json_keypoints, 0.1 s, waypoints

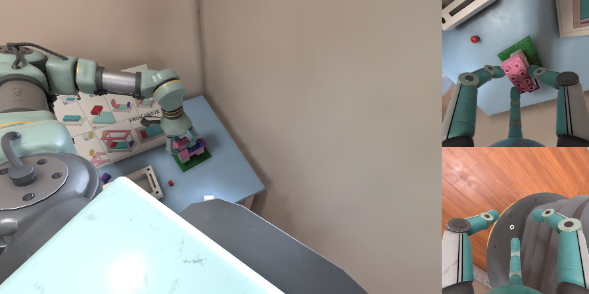R -93 -237 426, -54 11 -84, 23 97 -1, 60, tips 0 -38 147, 33 19 147, -33 19 147. L 359 393 891, -1 0 -100, 38 93 0, 39, tips 0 30 146, 23 -13 146, -22 -13 146. Base. Head 34 54. Camera 83 43 1459, 49 33 -81, 56 -83 0
{"right": {"points": [-28.5, -250.5, 526.1, -102.1, -275.6, 426.3, -84.1, -197.8, 425.5], "thumb": [0.0, -37.6, 146.8], "index": [33.0, 19.0, 146.8], "middle": [-33.0, 19.0, 146.8]}, "left": {"points": [360.0, 393.0, 1010.7, 370.2, 420.4, 890.7, 348.0, 365.8, 890.8], "thumb": [0.0, 30.4, 146.2], "index": [22.8, -13.3, 145.7], "middle": [-22.2, -12.9, 145.7]}, "base": [0.0, 0.0, 0.000], "head": [0.593, 0.940]}

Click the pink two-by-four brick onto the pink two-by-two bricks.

{"right": {"points": [-27.0, -251.3, 525.2, -101.4, -275.7, 426.0, -83.7, -198.5, 425.4], "thumb": [0.0, -39.0, 146.6], "index": [33.1, 18.6, 146.9], "middle": [-33.1, 18.6, 146.9]}, "left": {"points": [359.9, 393.1, 1006.4, 367.4, 413.6, 886.4, 351.0, 372.9, 886.4], "thumb": [0.0, 24.0, 144.3], "index": [23.4, -9.4, 145.4], "middle": [-22.2, -8.2, 144.8]}, "base": [-0.2, 0.0, 0.000], "head": [0.589, 0.939]}
